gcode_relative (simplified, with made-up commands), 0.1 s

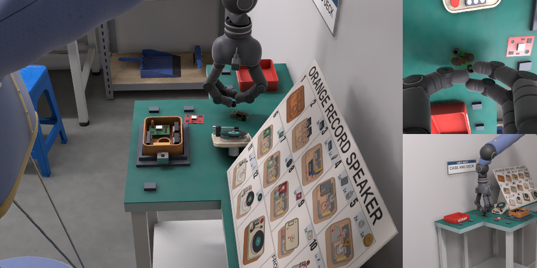R 639 149 833, 0 1 -100, -98 20 0, 0, tips 0 -13 158, 15 13 162, -15 4 157. Camera 510 -900 1505, 4 81 -59, 100 -5 0

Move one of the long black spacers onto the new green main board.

G91 G1 X-10.5 Y-4.7 Z5.9 A0.0 B-0.3 C9.4 S0.0
